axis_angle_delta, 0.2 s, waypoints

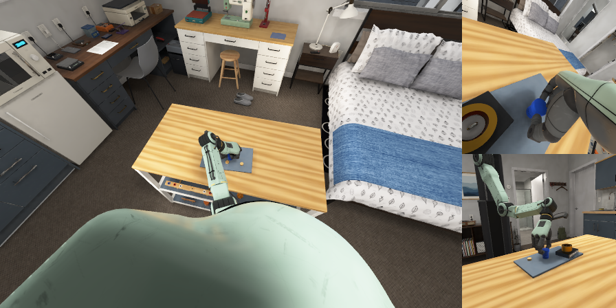R 545 328 38, -1 -1 -100, 76 -65 0, 21, tips 22 27 129, 23 82 130, 8 52 90, -14 48 79. Camera 102 57 884, 46 28 -84, 53 -85 1

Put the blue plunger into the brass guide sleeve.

position: 0.0 0.0 0.0; gripper: 0.4; thumb: 0.1 0.7 -0.2; index: 0.1 -0.6 -0.2; middle: 0.0 -0.1 -0.4; ring: 0.0 0.0 -0.4
